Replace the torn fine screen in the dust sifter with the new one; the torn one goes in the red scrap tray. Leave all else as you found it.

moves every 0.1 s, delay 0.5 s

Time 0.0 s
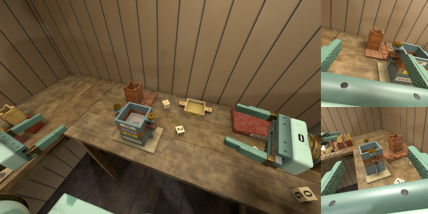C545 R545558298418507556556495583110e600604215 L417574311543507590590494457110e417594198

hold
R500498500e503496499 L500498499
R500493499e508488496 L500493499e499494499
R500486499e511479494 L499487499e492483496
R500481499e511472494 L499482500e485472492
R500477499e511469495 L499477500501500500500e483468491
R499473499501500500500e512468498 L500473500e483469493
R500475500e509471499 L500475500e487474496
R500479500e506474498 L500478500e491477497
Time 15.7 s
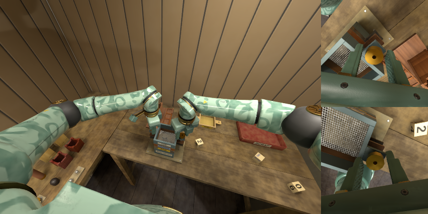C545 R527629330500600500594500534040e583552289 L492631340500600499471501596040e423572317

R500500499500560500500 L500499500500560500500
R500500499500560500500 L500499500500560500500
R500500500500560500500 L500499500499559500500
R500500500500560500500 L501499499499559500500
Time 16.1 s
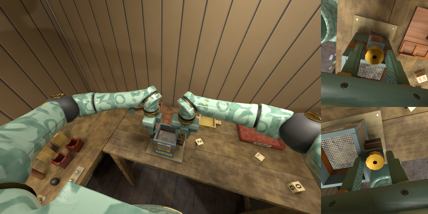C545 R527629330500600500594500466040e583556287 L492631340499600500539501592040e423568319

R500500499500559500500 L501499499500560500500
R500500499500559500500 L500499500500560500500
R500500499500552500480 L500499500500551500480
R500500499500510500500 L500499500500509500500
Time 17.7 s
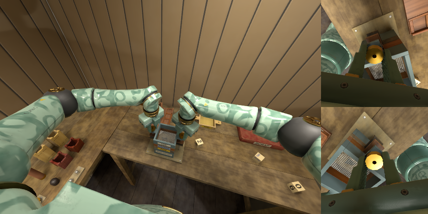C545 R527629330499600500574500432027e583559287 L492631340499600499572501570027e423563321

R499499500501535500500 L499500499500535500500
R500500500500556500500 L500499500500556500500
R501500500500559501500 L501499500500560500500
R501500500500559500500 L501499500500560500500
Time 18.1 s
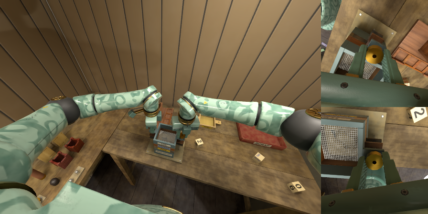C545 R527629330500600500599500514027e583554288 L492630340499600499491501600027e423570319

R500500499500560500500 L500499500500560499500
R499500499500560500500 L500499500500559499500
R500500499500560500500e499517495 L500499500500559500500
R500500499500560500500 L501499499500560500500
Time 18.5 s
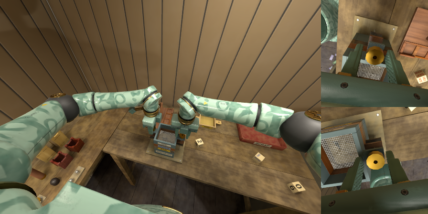C545 R527629330500600500594500466040e583556288 L492630340499600499539501592040e423568320

R500500499500559500500 L501499499500559500500
R500500499500559500500 L500499500500559500500
R500500500500551500483 L500500500500551500483
R500499500500509500500 L500500500500509500500
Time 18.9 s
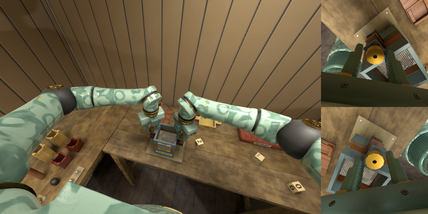C545 R527629330499600500532500405040e584561286 L492630340500600499596500527040e423561322

R500499499500465500500 L500499499500465500500
R499499499500444500500 L499499499500444500500
R499499499500440500500 L499499499500441500500
R499499499500440500495 L499499499500440500495
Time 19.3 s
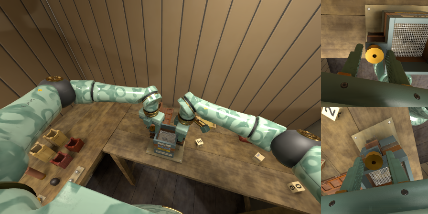C545 R527629330500600500447500415040e583568284 L492630340500600499582500443040e424555324

R500499500501441500500 L499499499500440500500
R500499500501440500500 L499500499500440500500
R499499500501440499500 L499500499500440500500
R499499500501441499500 L499500499500441500500
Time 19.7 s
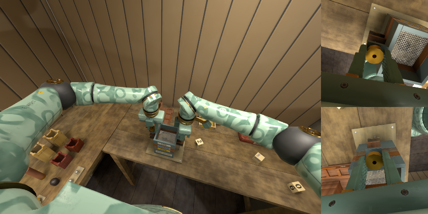C545 R527629330499600500493500400028e583566284 L492631339499600499599501488027e423557323

R499499500501441500500 L499500499501441500500
R499499500501441500500 L499500499501441500500
R499499500501444500500 L499500499500445500500
R499499500501465500500 L498500499500465500500
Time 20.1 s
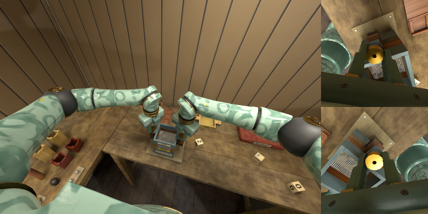C545 R527629330499600500581500441027e583558287 L492630340499600499563501578027e423565321

R499499500500488500500 L498500499500487500500
R499499500500498500500
hold
L499500500500500500500
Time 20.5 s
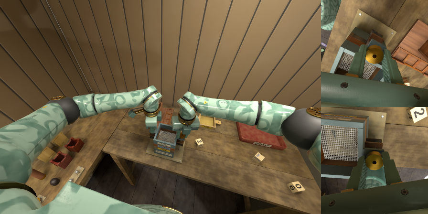C545 R527629330500600500599500514027e583553288 L492630340499600500491500600027e423569319

hold
hold
hold
L499500500500500500500
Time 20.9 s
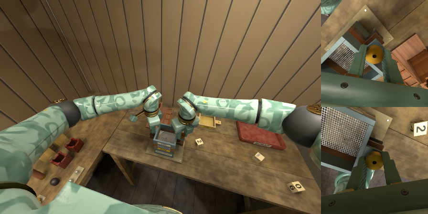C545 R527629330500600500594500535027e582552289 L492630340499600499470500595027e423572318

hold
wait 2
R499499500500504500513 L499500500500506500513
R499499500500525500500 L499500500500527500500
R499500500500548500500 L499500499500549500500
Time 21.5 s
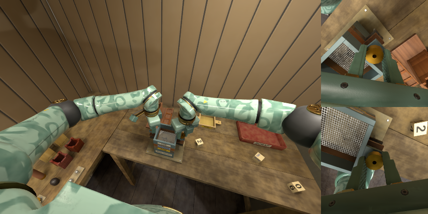C545 R527629330500600500594500534027e582552289 L492630340499600499469501595027e423572318

R500500500500557500500 L500499499500558500500
R501500499500559500500 L501499499500559500500
R501500499500560500500 L500499500500560500500
R500500499500560500500 L500499500500560500500
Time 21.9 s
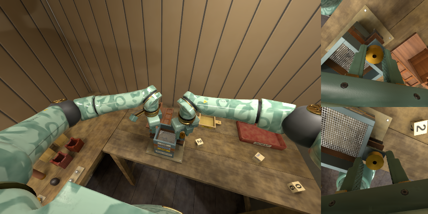C545 R527629330500600500596500528040e583552289 L492630340499600499477501597040e423572318

R500500499500559500500 L500499500500559500500
R500500499500559500500 L501499499500559500500
R500499500500559500500 L501499499500559500500
R500500500500560500500 L500499500500560500500
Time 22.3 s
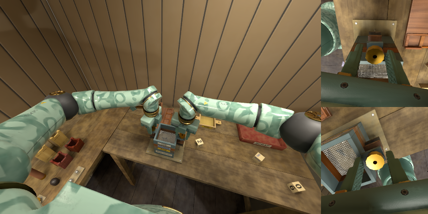C545 R527629330499600500584500446040e583556288 L492630340499600499559501581040e423566320

R500500499500560500500 L500499500500559500500
R500500499500551500483 L500500500500551500483
R500500499500509500500 L500500500500510500500
R500500499500465500500 L500499500500465500500
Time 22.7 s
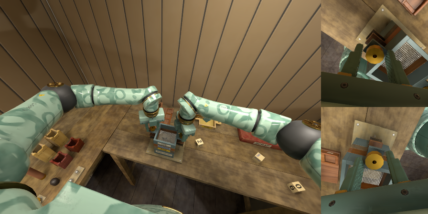C545 R527629330499600500510500401040e584561286 L492630340499600500600501505040e423559323

R500499499500444500500 L500499500500444500500
R500499499500440499500e500488504 L500499500500440500500
R500499499500440499493 L500499500500440500493
R500499500500440500504 L500499500500440500504
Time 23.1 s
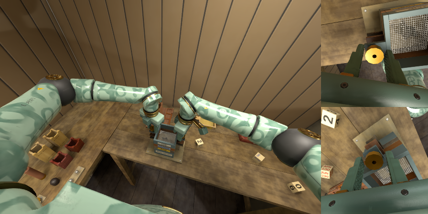C545 R527629330499600501439500421029e583567284 L492631340499600500576500435029e424554324

R500499500501440500500 L500499500500440500500
R500499500501441500500 L500499500501440500500
R500499500501440499500 L500500500501440500500
R500499500501440499500 L500500499500440500500
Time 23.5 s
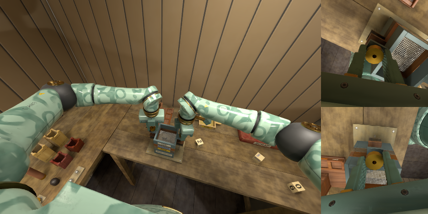C545 R527629330500600500515500401029e584563285 L492631340499600499600501510029e424558323

R500499500500441500500 L500500499500441500500
R499499500500449500511 L500500499500449500511
R499499500500490500500 L500500500500490499500
R500499500500534500500 L500500500500535499500
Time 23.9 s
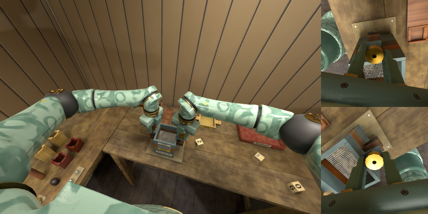C545 R527629330499600500587501450029e584557287 L492631340499600500554501584029e423564321

R501500500500556500500 L500499499500556500500
R500500499500560500500 L501499499500560500500
R500500499500560500500 L500499499500560500500
R500500499500559500500 L499499499500559500500
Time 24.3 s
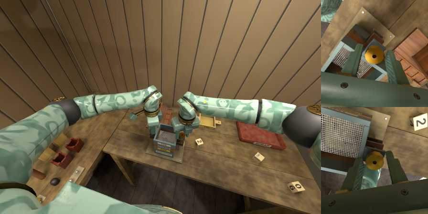C545 R527629330500600500597500523040e583552289 L492630340499600499482501598040e423571318

R500500499500560500500e502516495 L500499500499559500500
R500499500500560500500 L501500500499560500500
R500500500500560500500 L501500500500560500500
R500500499500559500500 L500499499500559500500
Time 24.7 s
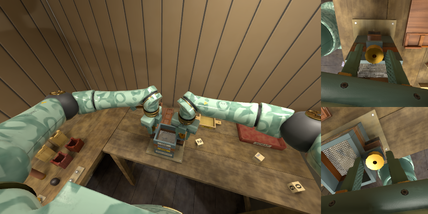C545 R527629330499600500584500446040e583555288 L492631340500600500559501581040e423566320

R500500499500559500500 L499499499500559500500
R500500500500551500483 L500499500500551500483
R500500500500510500500 L500499500500510500500
R500500499500465500500 L500499500500466500500
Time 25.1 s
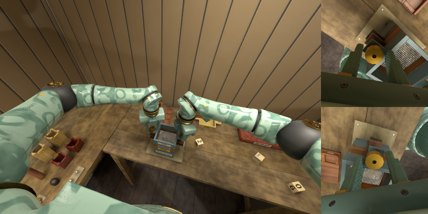C545 R527629330499600500510500400040e584561286 L492630340499600499600501504040e424559323

R500500499500444500500 L500499499500444500500
R500499499500440500494 L500499499501440500500
R500499499500440500500 L500500499501440500494
R500499500501440499500 L500500499500440500500
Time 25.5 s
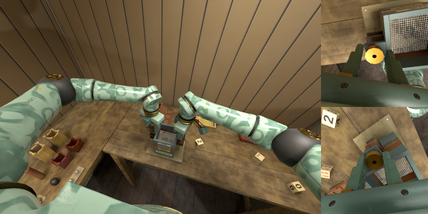C545 R527629330500600500439500421029e583567284 L492630340499600499576500435029e425554324

R500499500501440499500 L500500499500440500500
R500499500501441500500 L500500499500440500500
R500499500501441500500 L500500499500441499500
R500499500500440500500 L500500499500441499500
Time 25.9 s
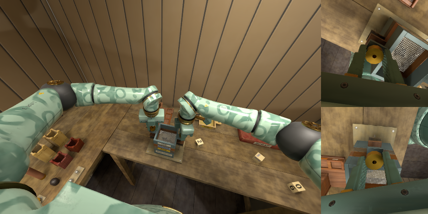C545 R527629330499600500526500404029e584561286 L492630340499600500598501521029e423559323

R500499500500441500500 L500500499500441500500
R500499501501445500500 L500500499500445500500
R499499501501465500500 L500500500500465500500
hold
